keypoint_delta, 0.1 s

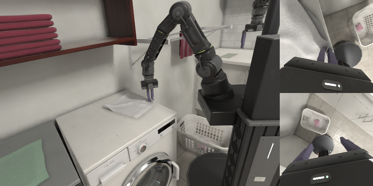R 777 233 1102, 0 100 0, 99 0 -11, 110. L 25 504 931, 0 100 0, 99 0 13, 13. Camera 1377, -4 43 90, 99 10 0

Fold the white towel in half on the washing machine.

R500500500 L500501500504499500495499499
